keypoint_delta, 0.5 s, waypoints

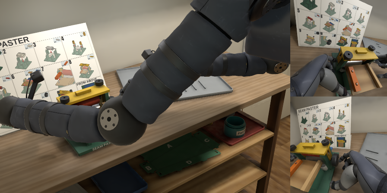R -89 551 942, -57 72 -40, -50 9 86, 45, tips 15 5 124, 15 88 126, 6 44 74, -10 40 66, -21 39 60. L -249 541 824, 70 64 32, 58 -26 -77, 72, tips 15 12 123, 15 -106 124, 6 -44 74, -10 -41 66, -22 -39 60. Base. Camera 619, -2 48 88, 100 4 0

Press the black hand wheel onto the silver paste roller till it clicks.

R526491525504495495502494484t500500500i505498501m500500500r500500500l500501499 L497496462500496491515494491t500500500i513508503m500500500r500500500l500500500 B500500500
